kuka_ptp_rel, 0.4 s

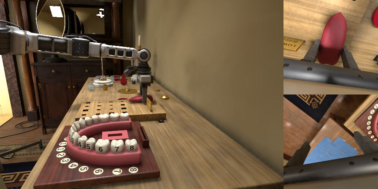R joints 121 28 -94 98 -62 96 -109, 395 -81 287, 0 0 -100, 0 100 0, 110. L joints 69 73 -72 48 87 -85 12, 398 646 49, 0 0 -100, -61 79 0, 51. Torso joints 424. Base. Camera 779 -109 298, -44 86 -26, 89 46 1

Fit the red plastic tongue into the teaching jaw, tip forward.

L: PTP_REL {A1 7.81, A2 1.89, A3 0.80, A4 6.07, A5 -3.28, A6 -8.50, A7 4.21}
L: GRIP(40.9)
